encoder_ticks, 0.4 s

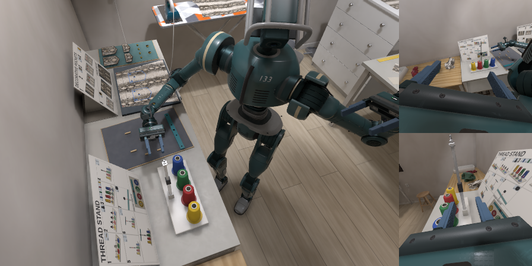R joints 2 41 -9 102 -66 43 -80, 485 -196 192, 55 82 -15, 83 -55 9, 46. L joints 138 127 -60 125 -40 94 -32, 172 385 550, 78 -54 -33, -63 -68 -38, 110. Torso joints 497. Base. Camera 830 314 1080, -48 -38 -79, -63 77 1
2065,2513,1942,3203,1292,2539,1140,46,3624,3495,1367,3469,1597,3117,1683,110,497,0,0,2048

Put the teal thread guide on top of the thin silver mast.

1803,2683,2134,3301,1275,2547,1158,46,3623,3494,1369,3468,1597,3117,1684,110,497,0,0,2048
